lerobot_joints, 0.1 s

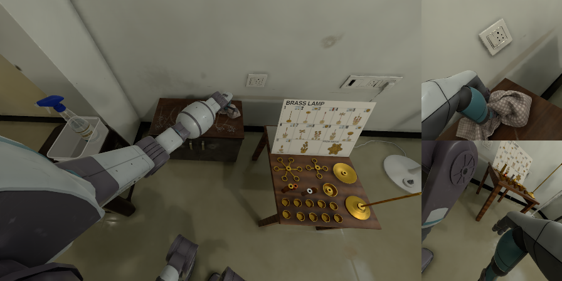R joints -32 17 3 116 -9 -11 26, 107 -303 341, 1 0 -100, 100 0 1, 119, tips 21 -14 152, 30 130 154, 6 130 155. L joints 64 19 -21 61 1 -40 33, 936 317 429, 20 4 -98, -96 -20 -21, 0, tips 21 -47 154, 30 -64 155, 6 -61 152. Torso joints 280. Base. Head 30 58. Camera 236 34 1214, 46 26 -85, 50 -87 0
{"right_j1.pos": -32.2, "right_j2.pos": 17.1, "right_j3.pos": 2.7, "right_j4.pos": 116.4, "right_j5.pos": -9.4, "right_j6.pos": -11.5, "right_j7.pos": 26.4, "right_grip.pos": 100, "right_thumb_x.pos": 21.3, "right_thumb_y.pos": -13.6, "right_thumb_z.pos": 151.9, "right_index_x.pos": 29.9, "right_index_y.pos": 129.6, "right_index_z.pos": 153.6, "right_middle_x.pos": 5.8, "right_middle_y.pos": 130.3, "right_middle_z.pos": 154.5, "left_j1.pos": 64.3, "left_j2.pos": 18.7, "left_j3.pos": -21.1, "left_j4.pos": 61.5, "left_j5.pos": 1.4, "left_j6.pos": -39.8, "left_j7.pos": 33.0, "left_grip.pos": 0, "left_thumb_x.pos": 20.7, "left_thumb_y.pos": -46.7, "left_thumb_z.pos": 153.6, "left_index_x.pos": 30.2, "left_index_y.pos": -63.8, "left_index_z.pos": 155.3, "left_middle_x.pos": 6.0, "left_middle_y.pos": -60.5, "left_middle_z.pos": 152.5, "t1.pos": 279.9, "forward.pos": 0.0, "left.pos": 0.0, "turn_left.pos": 0.0, "pan.pos": 30.0, "tilt.pos": 58.1}

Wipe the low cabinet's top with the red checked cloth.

{"right_j1.pos": -32.2, "right_j2.pos": 17.1, "right_j3.pos": 2.7, "right_j4.pos": 116.5, "right_j5.pos": -9.5, "right_j6.pos": -11.7, "right_j7.pos": 26.4, "right_grip.pos": 100, "right_thumb_x.pos": 21.2, "right_thumb_y.pos": -13.5, "right_thumb_z.pos": 151.9, "right_index_x.pos": 30.0, "right_index_y.pos": 129.5, "right_index_z.pos": 153.6, "right_middle_x.pos": 5.7, "right_middle_y.pos": 130.2, "right_middle_z.pos": 154.5, "left_j1.pos": 60.4, "left_j2.pos": 22.1, "left_j3.pos": -18.3, "left_j4.pos": 64.8, "left_j5.pos": 2.3, "left_j6.pos": -40.5, "left_j7.pos": 34.1, "left_grip.pos": 0, "left_thumb_x.pos": 26.4, "left_thumb_y.pos": -84.8, "left_thumb_z.pos": 136.0, "left_index_x.pos": 27.9, "left_index_y.pos": -36.8, "left_index_z.pos": 142.4, "left_middle_x.pos": 6.7, "left_middle_y.pos": -52.8, "left_middle_z.pos": 148.2, "t1.pos": 279.6, "forward.pos": 0.1, "left.pos": 0.0, "turn_left.pos": 0.0, "pan.pos": 29.9, "tilt.pos": 58.1}
